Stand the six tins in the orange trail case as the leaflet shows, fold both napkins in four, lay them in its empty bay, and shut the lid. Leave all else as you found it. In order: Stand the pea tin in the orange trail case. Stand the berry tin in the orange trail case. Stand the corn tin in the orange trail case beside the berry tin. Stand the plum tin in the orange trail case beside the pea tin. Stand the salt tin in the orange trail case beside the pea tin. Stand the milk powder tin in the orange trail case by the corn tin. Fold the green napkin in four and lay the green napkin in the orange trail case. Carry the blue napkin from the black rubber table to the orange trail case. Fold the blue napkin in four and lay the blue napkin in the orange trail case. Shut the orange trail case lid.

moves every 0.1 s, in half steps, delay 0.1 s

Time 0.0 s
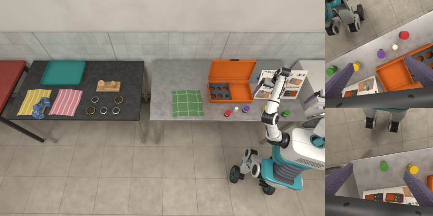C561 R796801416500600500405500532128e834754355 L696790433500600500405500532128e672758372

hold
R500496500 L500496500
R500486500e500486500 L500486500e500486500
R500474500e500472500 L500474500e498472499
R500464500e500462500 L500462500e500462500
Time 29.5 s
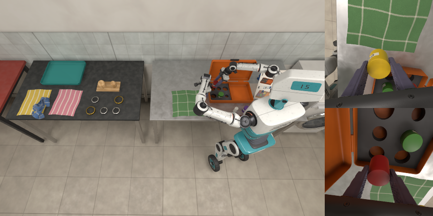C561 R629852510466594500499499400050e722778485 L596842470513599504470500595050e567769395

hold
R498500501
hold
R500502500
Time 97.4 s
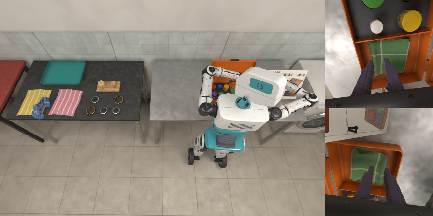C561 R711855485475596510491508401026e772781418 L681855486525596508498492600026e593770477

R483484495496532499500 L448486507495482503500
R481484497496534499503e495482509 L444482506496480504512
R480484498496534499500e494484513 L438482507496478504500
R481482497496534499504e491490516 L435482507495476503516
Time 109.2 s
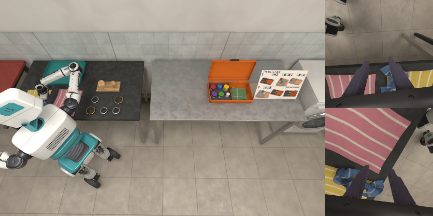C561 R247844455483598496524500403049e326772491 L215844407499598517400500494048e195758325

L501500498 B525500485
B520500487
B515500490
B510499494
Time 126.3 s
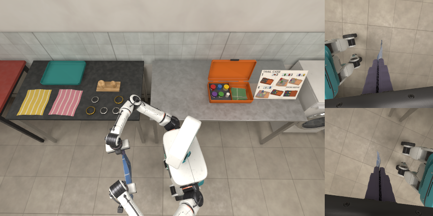C561 R439789323500600500597500523002e454744393 L453789265500600500403500477002e498741211

B456499520
B459499519
B463500518
L498500501 B467500516
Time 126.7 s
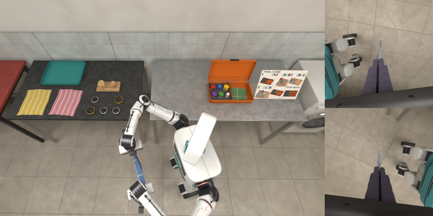C561 R457789322500600500596500529002e468744392 L475789264500600500404500471002e524741214

B471500513
R498502501 B474499512
B478500510
B482500508
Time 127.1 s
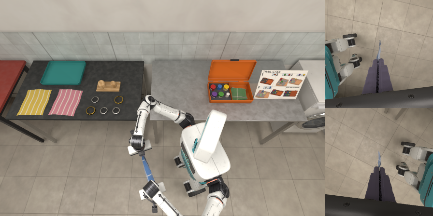C561 R469789321500600500594500533002e478744392 L489789265500600500406500467002e542741216

B487500506
B491500505
B495500503
L500500500 B497500499
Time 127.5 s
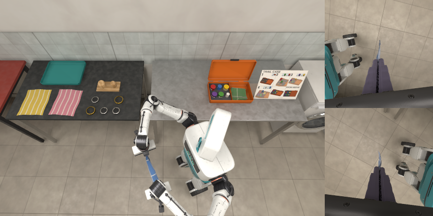C561 R474789321500600500594500535002e482744392 L495789265500600500406500465002e550741218

B495500493
B489500484
B482500474
R504498505 B476501465
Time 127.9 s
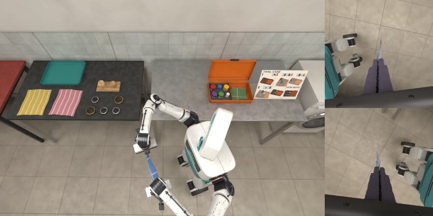C561 R477789326500600500595500532002e486744395 L496789269500600500405501468002e550741220

R502498504 B470501456
L501500502 B465502448
B460502442
L501498502 B456503436
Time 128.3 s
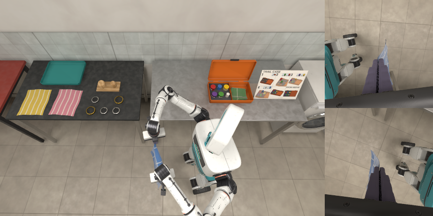C561 R490789345500600500598500518002e508744411 L501789286500600500402500482002e548741228

B453503430
R501500502 L500500500 B450503425
R501500502 B448503423
B447504421
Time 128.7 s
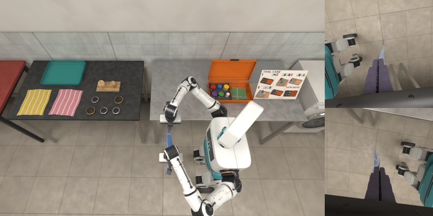C561 R517789370500600500600500496002e547744430 L514789310500600500400500504002e547741243

B446505420
B446504420
B448504422
B450504425
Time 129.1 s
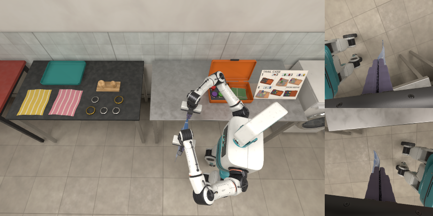C561 R552789389500600500596500472002e595745441 L535789332500600500404500528002e550741259

B452503429
B455502434
B460502440
B465502447
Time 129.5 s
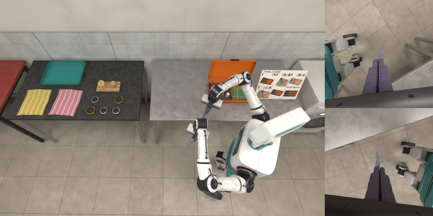C561 R586789399499600500588500452002e640745440 L557789346500600500412500548002e557741273

B469502454
B475501463
R499500498 L500500498 B481500472
B487500481
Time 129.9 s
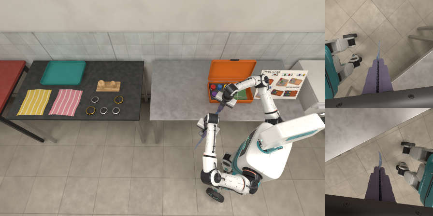C561 R608789401499600500580501441002e672744433 L572789353500600500420500560002e563741281

B493500490
R496500499 L496500499
hold
hold
